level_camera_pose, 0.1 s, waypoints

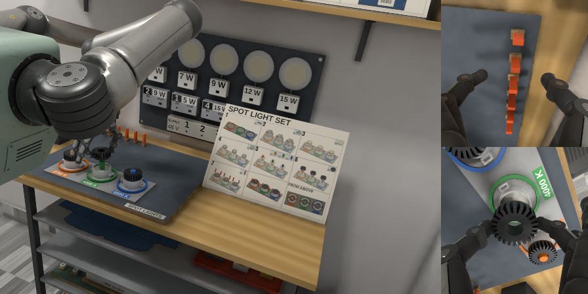R -314 512 987, 1 100 0, -73 1 -69, 49, tips 0 -35 144, 23 83 143, 0 33 146, -23 79 144. L -382 531 1316, 0 100 0, 35 0 94, 67, tips 0 43 145, 23 -102 129, 0 -41 146, -23 -102 130. Base. Camera 626, 5 41 91, 99 -13 0
R421628497501600500427501431049t500500500i500500500m500500500r500500500 L404633579500600500535500594067t500500500i500500500m500500500r500500500 B500500500

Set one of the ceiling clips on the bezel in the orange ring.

R422629497501600500428501431035t500541483i500499501m500443466r500499500 Lt500501500r500501500
